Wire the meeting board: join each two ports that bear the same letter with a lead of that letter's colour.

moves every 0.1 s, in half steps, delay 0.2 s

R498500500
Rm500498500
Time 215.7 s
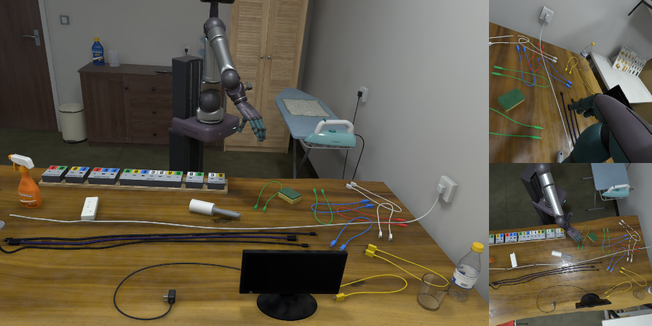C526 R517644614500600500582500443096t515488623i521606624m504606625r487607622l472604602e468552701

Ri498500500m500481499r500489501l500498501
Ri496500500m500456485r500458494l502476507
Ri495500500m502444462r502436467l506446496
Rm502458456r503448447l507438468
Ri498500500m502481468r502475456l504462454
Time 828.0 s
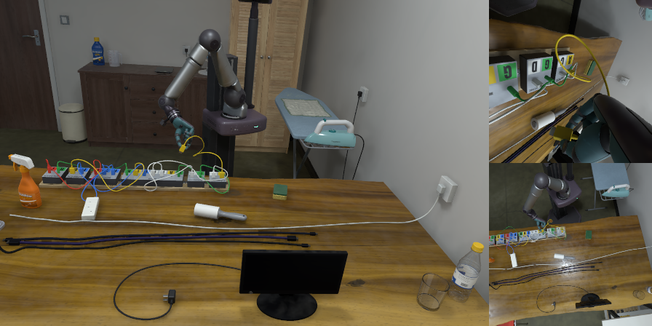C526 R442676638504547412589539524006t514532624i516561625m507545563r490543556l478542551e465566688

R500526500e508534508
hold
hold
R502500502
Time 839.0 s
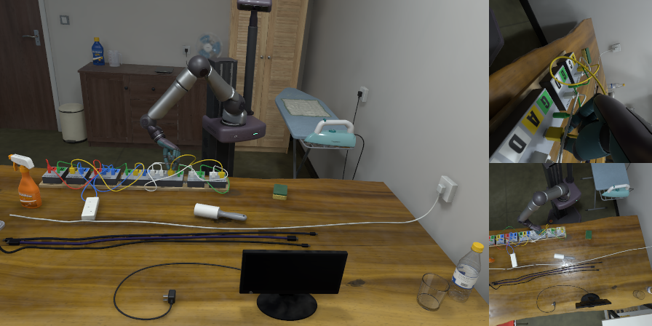C526 R428702638503584446600501507000t515538625i516557626m507543575r490540567l479539559e455590671

R496506506t501517494i502484494m500500497r500500497l500500497
R496508506t502523492i503479491
R496510506t503522492i504479491m500500497r500500497
R496514504m500500497r500500497l501501498
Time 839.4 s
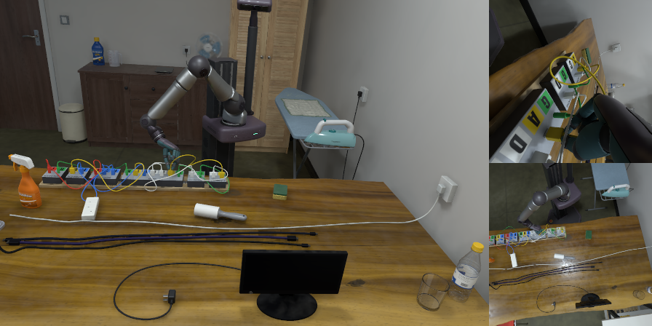C526 R428702639503584446600501507000t514540624i516556626m507543573r490540565l479539558e455590671

R496518502i502476490m500500497r500500497l501501498
R496518500m500500497r500500497l501501498
R496520502m500500497r500500497l500500498
hold
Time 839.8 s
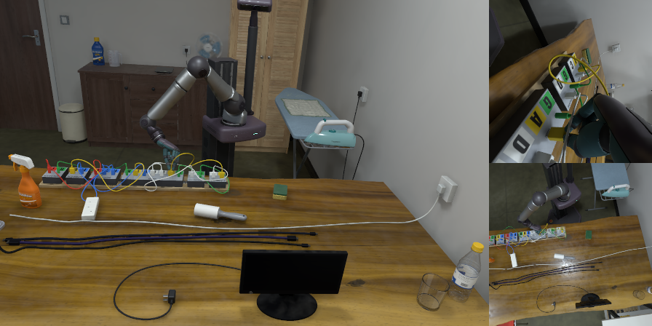C526 R428703639504584445600500507000t512543624i516558627m507543569r490540561l479540555e454591671

Rm500500497r500501497l500500498
hold
Rm500500497l500501498
hold
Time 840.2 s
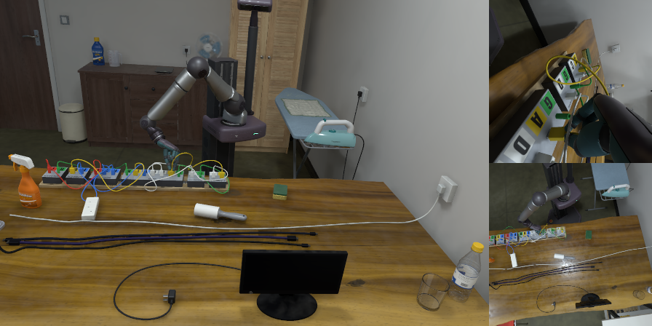C526 R428703639504584445600500508000t511544623i516559627m507543565r490541558l479540552e454591671

Rm500501498r500501499
hold
hold
Rr499501499
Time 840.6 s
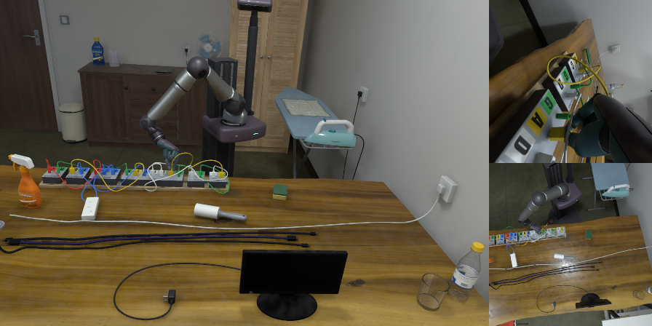C526 R428703639504584445600500507000t512544623i516559627m507544563r490541557l478541551e453592671

hold
hold
hold
hold
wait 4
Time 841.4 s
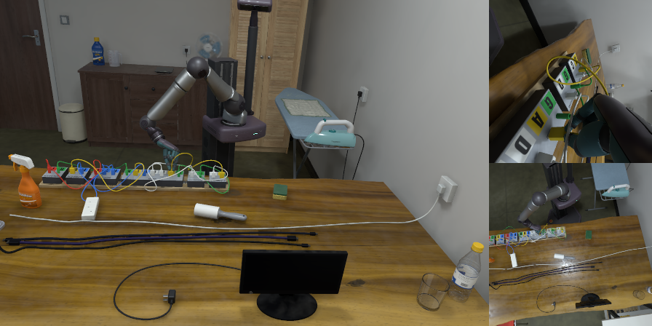C526 R427703639504584445600500507000t512543624i516559627m507544563r490542556l478541551e453592671

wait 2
R490516503502504502500t506522490i505471487m500501500r500501499
R484516505502506502500t506525488i505467484
R484518505t506526488i506467484
R490518501
Rt506526487
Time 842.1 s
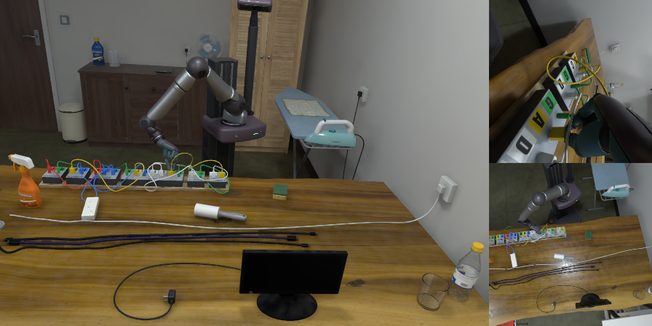C526 R426704640503584445600500506000t512543624i515559627m507545563r490543556l478541551e453592672

hold
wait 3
R500508500t505523489i506469486m500499501r500500501
R502500502t503510495i503482492m500499504r500499504l500499501
R502494504t502495500i501497498m499499508r500498508l501498505
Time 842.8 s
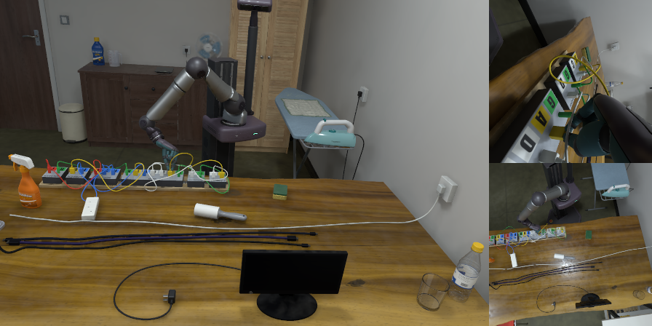C526 R426704640503584445600500505000t513543624i515559627m507545563r490543556l478541551e452592672

R498486506t502489501i500503499m499499509r500499506l501498508
R493472510t501489501i500504499r500499504
R489458515r500500504
R489446517t500497500i500502500m500500502r500500504
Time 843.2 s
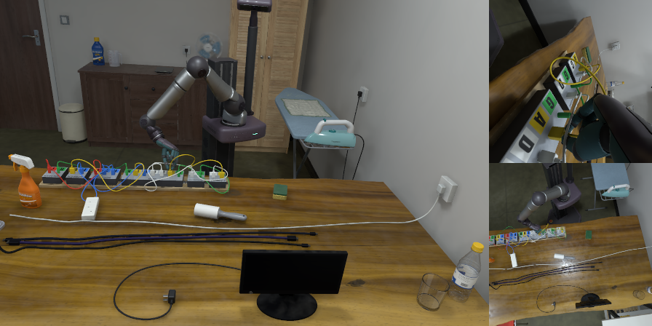C526 R426702641502584446600501505002t515535624i516560625m506544572r490541563l479539558e454590672

R489442519r500500504
R489444517t500501500r500499501
R491452515i500499500
R493470510
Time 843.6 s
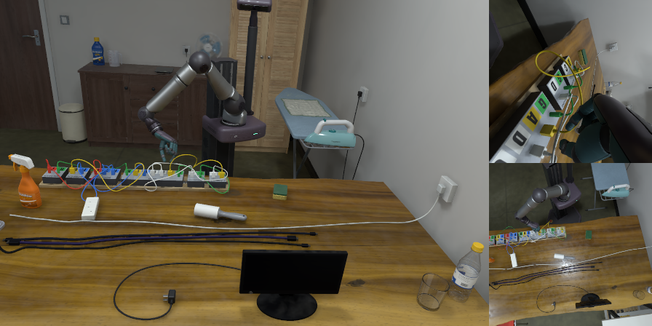C526 R423691644502584446600501505006t515532624i516562625m506544574r490540567l479539559e456585676

Rr500500499
hold
hold
hold
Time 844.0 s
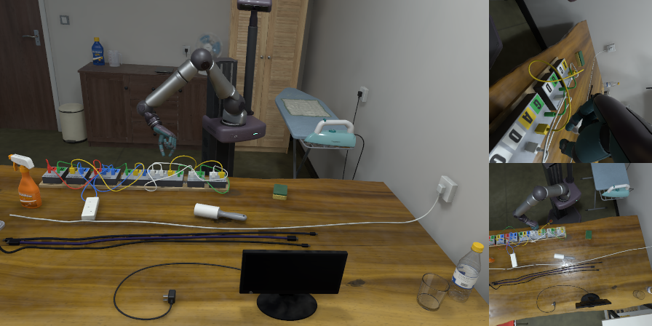C526 R422688645502584446600501505005t515532625i516561625m506544574r490540566l479539559e457583678

hold
R502484502t500494500i499506500
R504464500500496502500t500483500i499518500
R516430499500484504500t500472500i499529500
R530408498500468506500t500471500i500530500
R548414497500450508500
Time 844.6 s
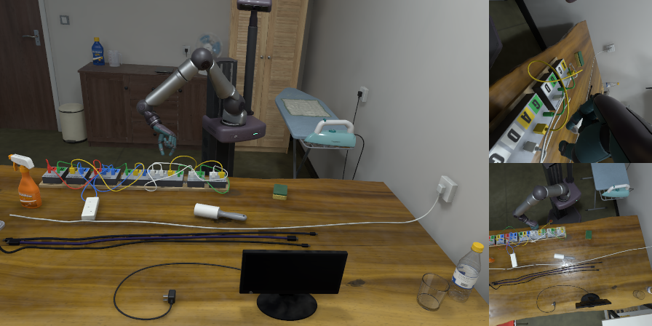C526 R422685645502584446600501506021t515522625i515572626m506544574r490540566l479539559e460581679

R562438495501438512500
R580466492503430512500
R592482489503428512500
R604490490501428512500
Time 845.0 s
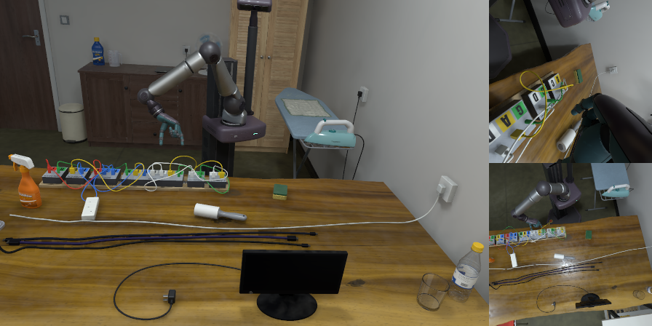C526 R431671644513585449593507536058t515497625i515597626m506544574r490540566l479539559e469574682

R612492490501428514500
R620494490501426514500
R624494487501426514500
R625496487501428512500
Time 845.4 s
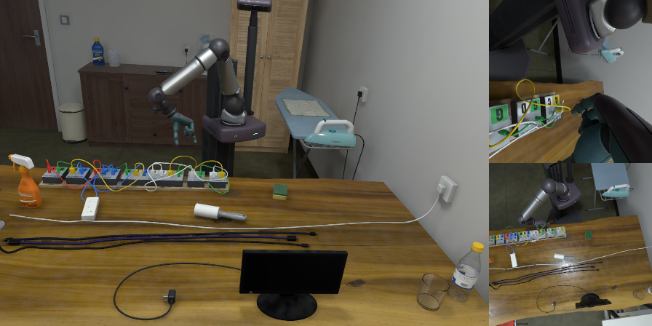C526 R450669642527587458568513572058t515497625i515597626m506544574r490540566l479539559e481570684

R629496487501428512500
R631498487503428512500
R633498487501428514500
R637498487501428514500
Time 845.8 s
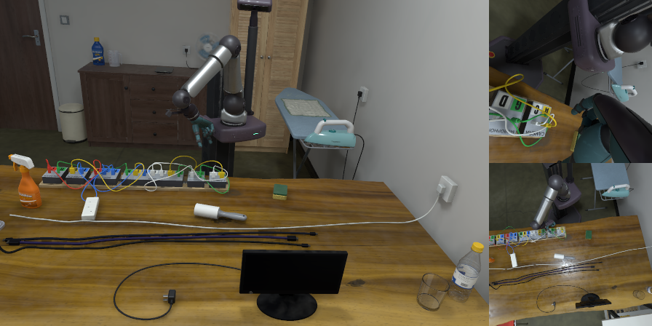C526 R476669640536590475523517596058t515497625i515597626m506544574r490540566l479539559e492567687

R639498487501428514500
R639502487501428512500
R637506487501428512500
R635510487501428512500
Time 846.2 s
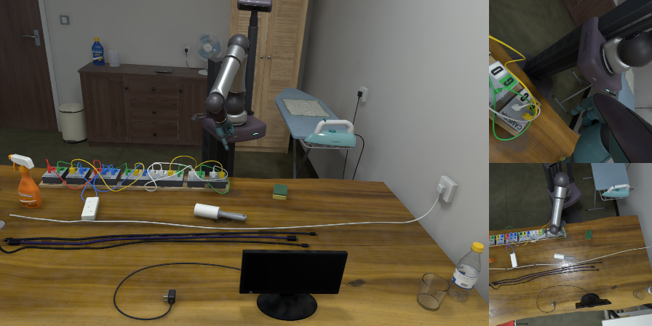C526 R500669638535593492478516596058t515497625i515597626m506544574r490540566l479539559e501566688

R635512487501428512500e555520473
R634520489501428512500
R632526489501428512500
R630540489501428514500
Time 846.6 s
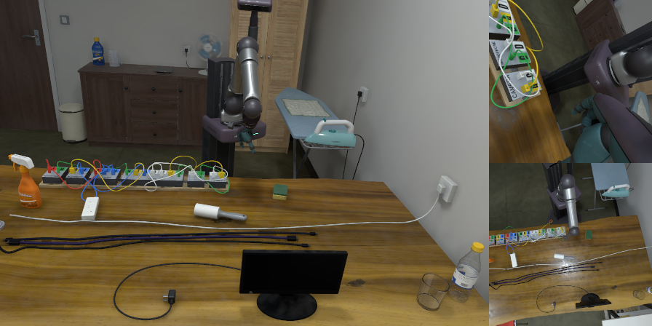C526 R522671636529596506442513580058t515497625i515597626m506544574r490540566l479539559e511570684

R626554489501430514500
R612582492501434512500
R596604493501438510500
R576622496498446508500e580578458
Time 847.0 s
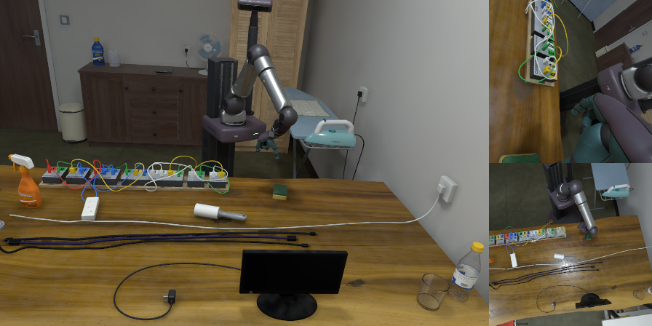C526 R544679634516597517412506548058t515497625i515597626m506544574r490540566l479539559e526579677

R560624497498456506500
R536602498498470504500
R518570499
R504534500498494500500
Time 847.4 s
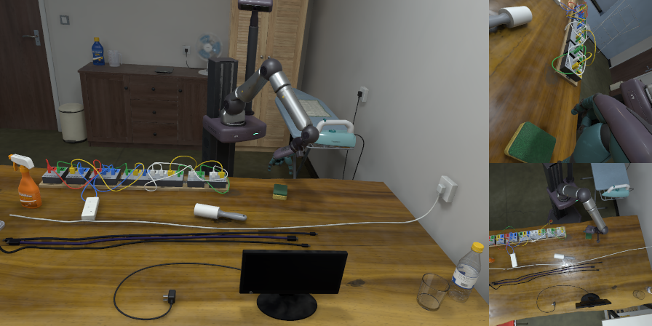C526 R557700634504598520402501517058t515497625i515597626m506544574r490540566l479539559e539592670

R500514500
R498502500
hold
hold
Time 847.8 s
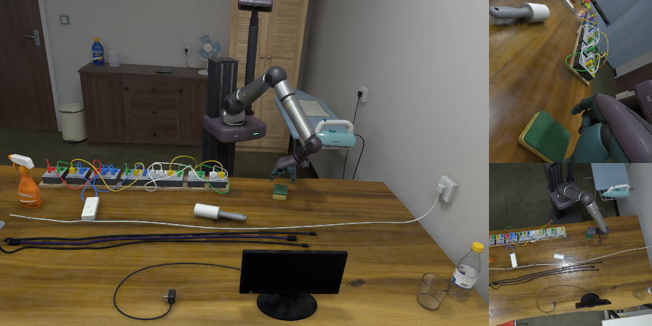C526 R559707633503598520401500513058t515497625i515597626m506544574r490540566l479539559e542595669

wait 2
R496498500
R494498500
hold
R494498500
hold
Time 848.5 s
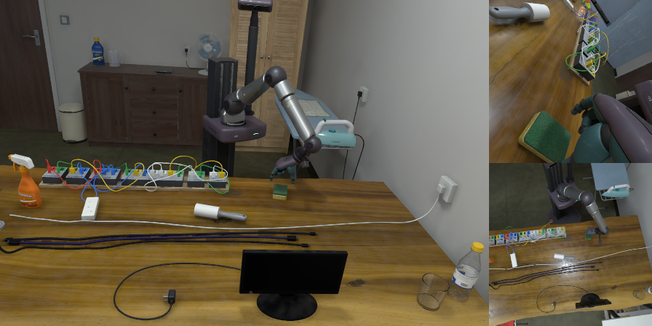C526 R558707633503598520401500513058t515497625i515597626m506544574r490540566l479539559e541595669

hold
hold
R498522500
R498546500502500500500
R498564502
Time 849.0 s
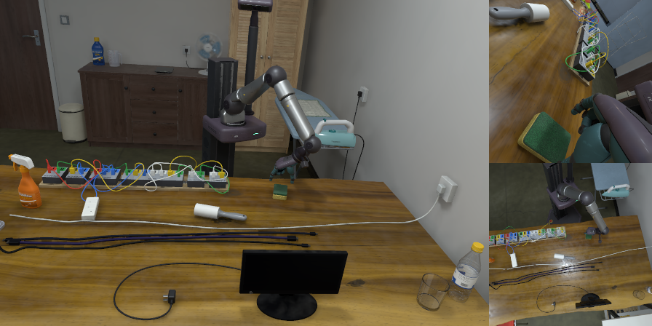C526 R558707633503598520401500513058t515497625i515597626m506544574r490540566l479539559e541595669

R500564500
R498554502
R498542502
R498524502
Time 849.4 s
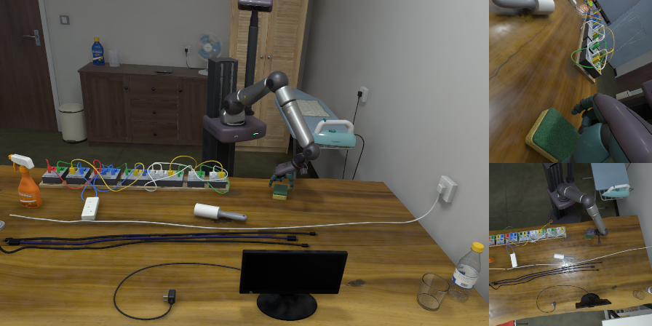C526 R558717633502598521401500513058t515497625i515597626m506544574r490540566l479539559e545602666

R498510500
hold
hold
Rt500504500i500495500
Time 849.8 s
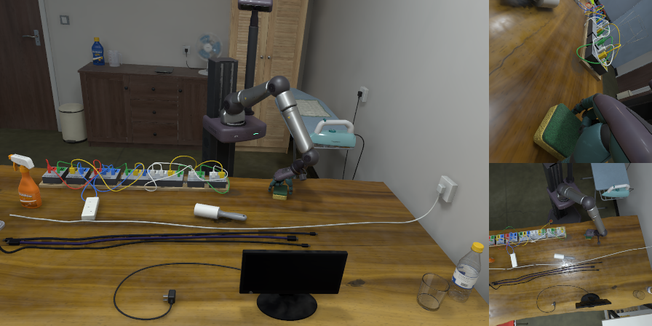C526 R558722633503598521401500513058t515497625i515597626m506544574r490540566l479539559e546604665

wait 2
Rt500503500i500496500
Rt500503500i500496500
Rt500503500i500496500
Rt500503500i500496500
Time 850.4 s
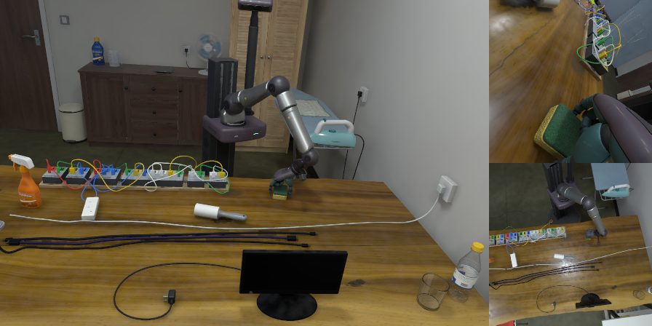C526 R558722633503598521401500513050t515502625i515590626m506544574r490540566l479539559e546604665

Rt500503500i500496500
Rt500503500i500496500
Rt500503500i500496500
Rt500503500i500496500
Ri500496500
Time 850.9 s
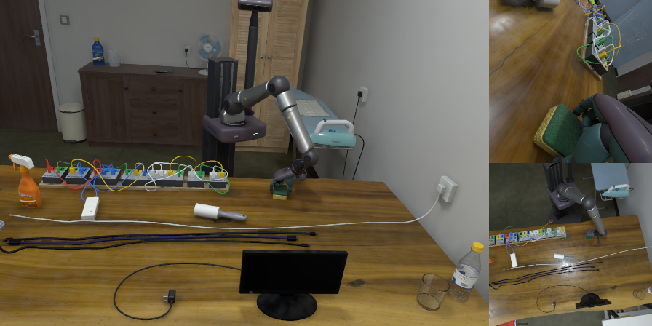C526 R558721633503598521401500513042t515506625i515583626m506544574r490540566l479539559e546604665

Rt500503500i500495500
Rt500503500
Ri500496500
Rt500504500i500495500
hold
Ri500495500
Rt500504500i500495500
Ri500495500
Rt500499500i500494500
hold
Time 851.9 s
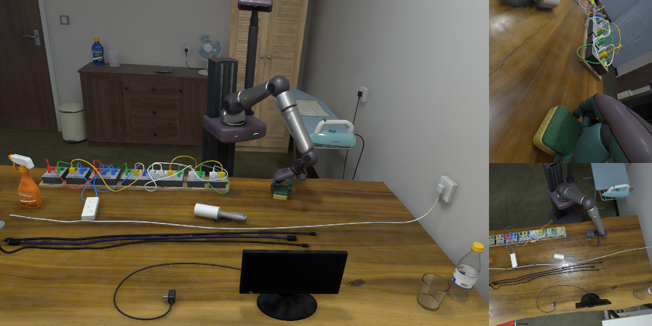C526 R558722633503598521401500513038t515508625i515578626m506544574r490540566l479539559e546604665

Ri500493500
Rt500501500i500492499
Rt500501500i500492499
Rt500501500i500492499
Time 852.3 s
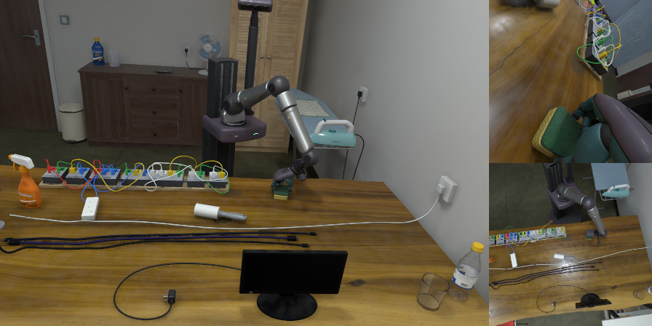C526 R558721633503598521401500513039t515504624i515574626m506543574r490540566l479539559e546604665

Rt500501500
Ri500493500
Ri500493500
Ri500493499
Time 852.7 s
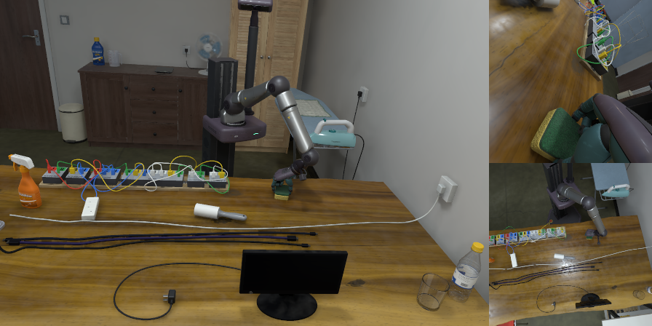C526 R558721633503598521401500513040t515502624i515571626m506543574r490540566l479539559e546604665

Rt500502500i501490499
hold
Rt501504500i501496499
Rt501511501i501492498m500500498r500500498l500500499
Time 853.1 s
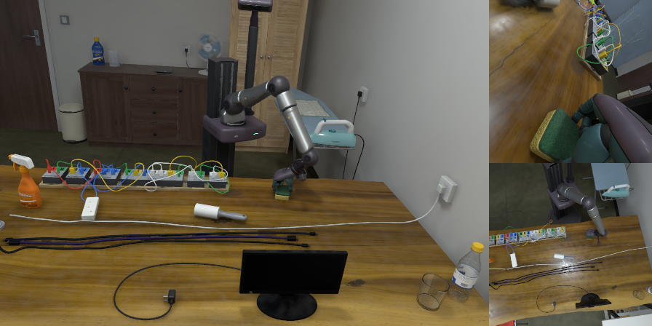C526 R558721633503598521401500513039t515501624i515566626m506543574r490540566l479539559e546604665

Ri501492498m500500497r500500497l500500497
hold
Rm500500497r500500497
Rm500500497r500500497l501501498
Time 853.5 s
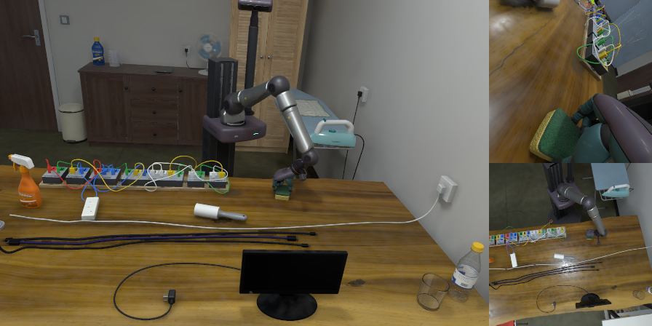C526 R558721633503598521401500513034t515505625i515564626m506544572r490540563l479539557e546604665

Rm500500497l501501498
Rm500500497r500501498
Rm500500497r500501498l500501498
R500492500500496500500
R502486498500492500500r500501498
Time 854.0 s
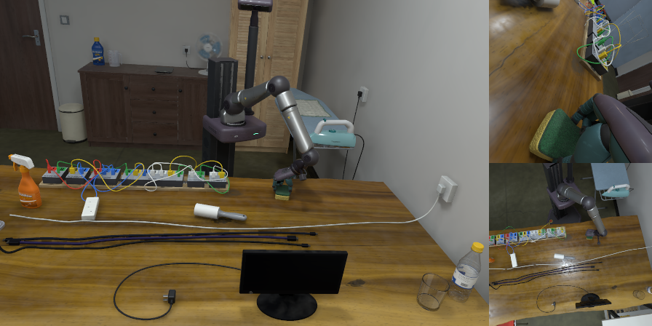C526 R558721633503598521401500513034t515505625i515564626m506544567r490541560l479541554e546604665

R512480493500474500500r500501499e500490508
R521478489500456500500t500507500
R529482486500440500500
R531490484500434500500i501493498
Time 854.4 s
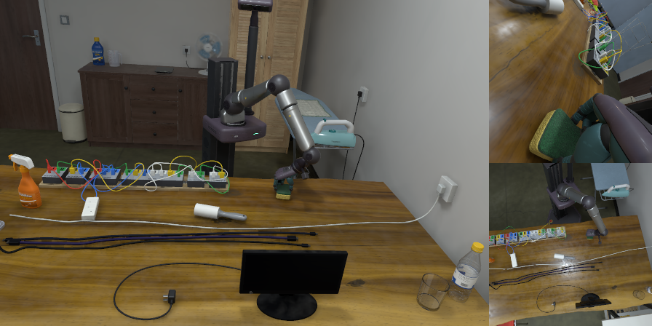C526 R560719632500598521400500500033t515505625i515564626m506544566r490542559l479541553e546603667

R529496484500434500500t500507500
R529502484500434500500
R527508485498436500500
R525514487498442500500
